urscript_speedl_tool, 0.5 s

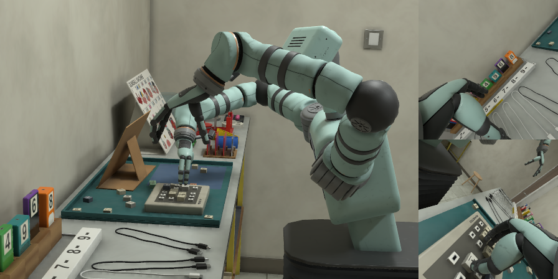R -53 544 1918, -4 99 -11, -5 -11 -99, 39, tips 14 12 105, 17 63 105, 3 63 106. L -47 300 1354, 0 100 0, 100 0 -8, 81, tips 13 10 103, 18 -89 104, 3 -90 105. Base. Camera 616, 1 22 98, 100 -3 0

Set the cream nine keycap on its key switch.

speedl(in_tool([-0.022, -0.190, -0.026, 0.07, -0.11, 0.18]), a=5) # right
rq_move(141) # right
set_thumb([-0.002, 0.011, -0.002]) # right
set_index([0.000, 0.000, 0.000]) # right
set_middle([0.000, 0.000, 0.000]) # right
speedl(in_tool([0.000, 0.002, -0.001, 0.00, 0.00, 0.00]), a=5) # left
rq_move(0) # left
set_thumb([0.000, 0.000, 0.000]) # left
set_index([0.000, 0.000, 0.000]) # left
set_middle([0.000, 0.000, 0.000]) # left
set_base([0.000, 0.000, 0.000])
